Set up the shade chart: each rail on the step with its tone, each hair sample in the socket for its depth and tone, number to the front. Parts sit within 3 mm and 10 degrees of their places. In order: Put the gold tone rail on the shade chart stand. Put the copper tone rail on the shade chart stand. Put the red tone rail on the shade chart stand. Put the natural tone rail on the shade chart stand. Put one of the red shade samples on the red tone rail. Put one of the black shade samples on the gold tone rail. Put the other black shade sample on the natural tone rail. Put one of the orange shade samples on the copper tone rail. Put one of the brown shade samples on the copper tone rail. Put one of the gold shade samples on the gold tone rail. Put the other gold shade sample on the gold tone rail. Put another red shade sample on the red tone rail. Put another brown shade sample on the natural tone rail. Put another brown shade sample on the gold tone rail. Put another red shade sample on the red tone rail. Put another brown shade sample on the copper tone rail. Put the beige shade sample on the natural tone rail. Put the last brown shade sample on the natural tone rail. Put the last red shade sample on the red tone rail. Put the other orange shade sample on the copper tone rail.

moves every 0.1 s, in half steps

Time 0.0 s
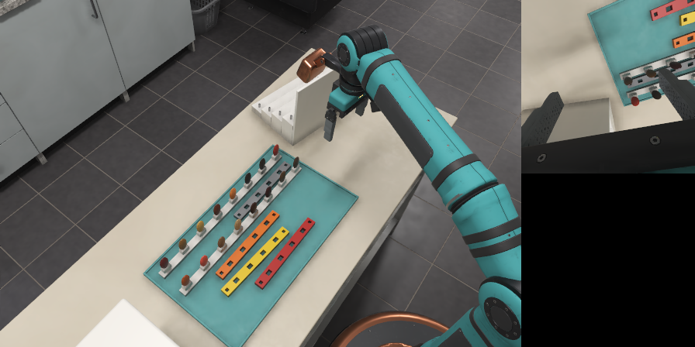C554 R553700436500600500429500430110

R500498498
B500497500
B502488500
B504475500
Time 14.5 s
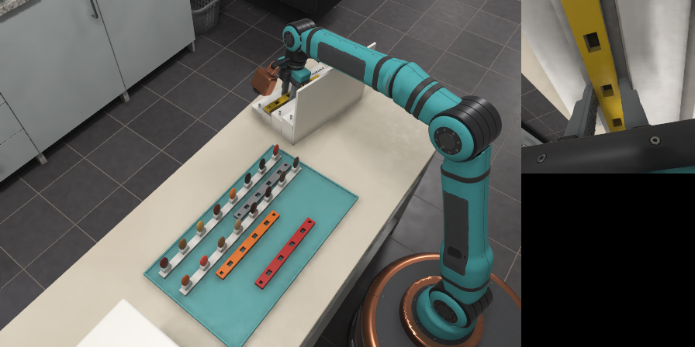C554 R524757518490599491565500424026

R502502498
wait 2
R500498500
R500498500500500500510
R500498500500500500503
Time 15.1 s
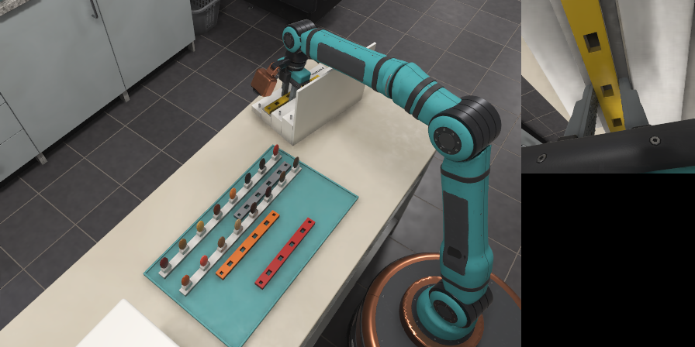C554 R524758518490599491565500424029

hold
hold
hold
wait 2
R500484498
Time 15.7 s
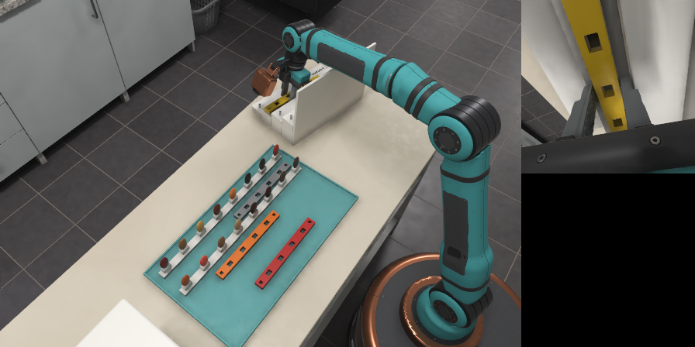C554 R524758518490599491565500424029

R500470498
R500460498
R499458494
R494448485
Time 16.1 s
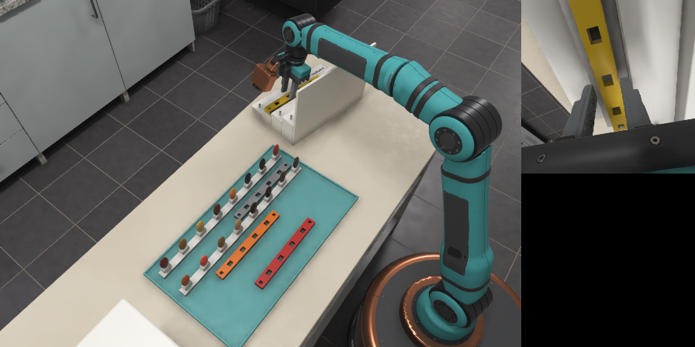C554 R524752518490599491565500424029

R484436470502498500506
R469430448500496500500
R453430426500492500500
R439440411500488500500
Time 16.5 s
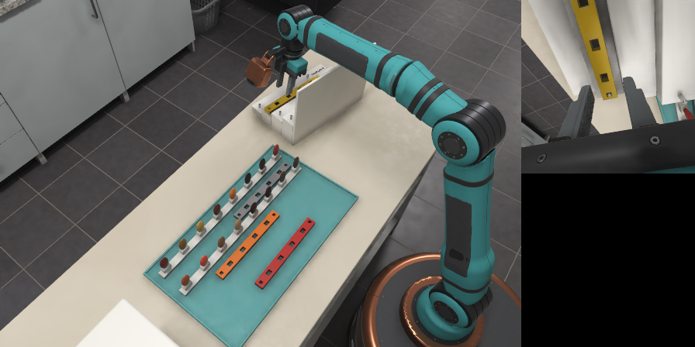C554 R519740510490599491566500425035

R432454402500486500500
R431470396500486500500
R435480392498488500500
R442488387498488502500
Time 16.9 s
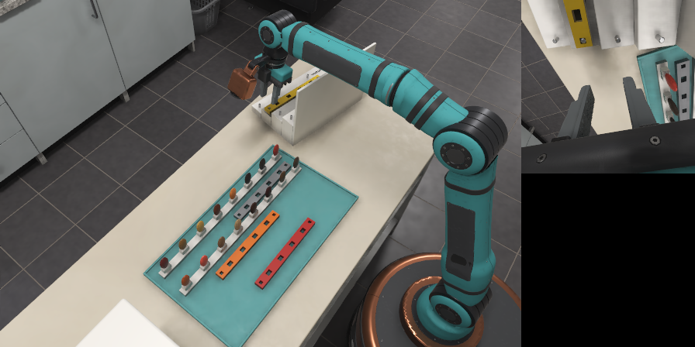C554 R508734493491599491572500431035

R452492383498490502500
R463498378500492500500
R473500377500494500500
R481504373500494500500
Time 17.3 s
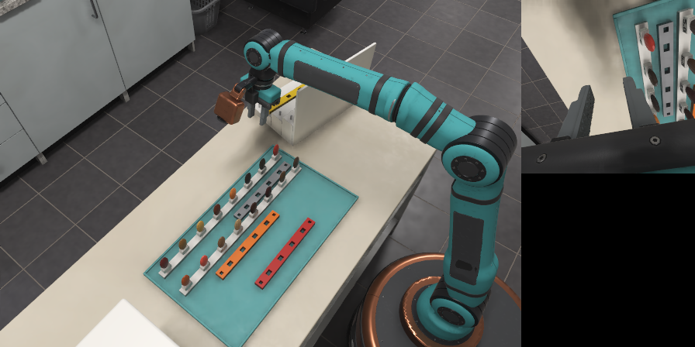C554 R498733468492599490577500436035

R485506375
R491508374498496502500
R495508374
R499510373
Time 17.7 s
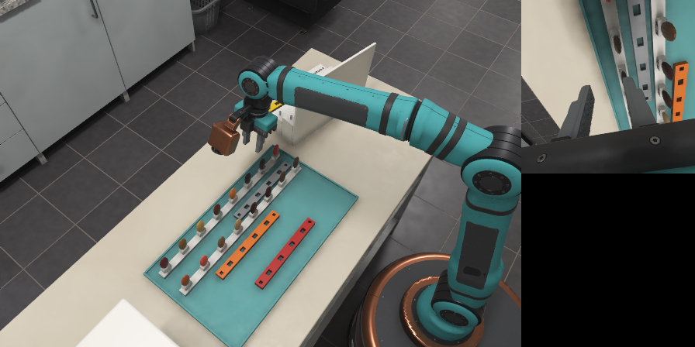C554 R496735445492599490578500438035

R501510375
R505512374
R505512374
R507512374
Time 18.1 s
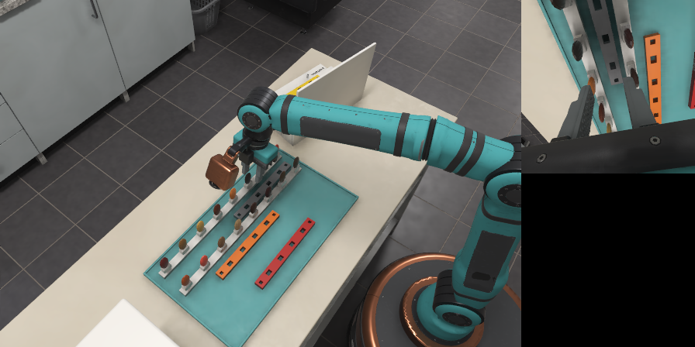C554 R496738421491599490578500438035

R505514376
R505516376
R501522379
R493542388
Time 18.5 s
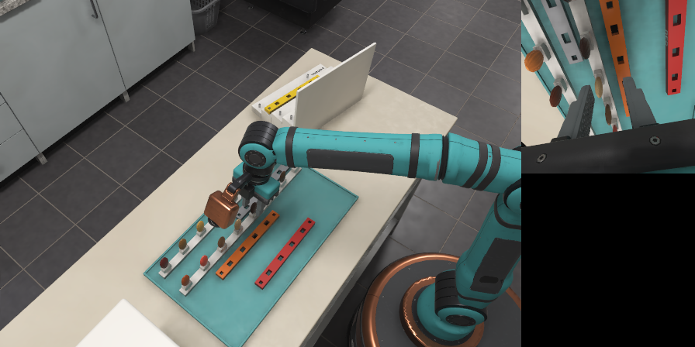C554 R497742398491599490578501438035

R483562403
R471582433
R466588460
R470576484
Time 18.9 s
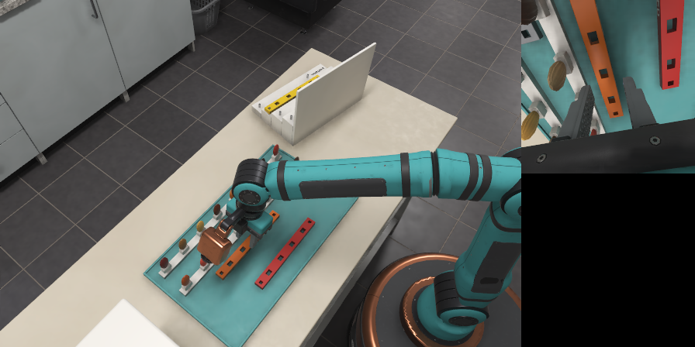C554 R492756384492599490578500438035

R481554495
R492526499
R498508500
hold
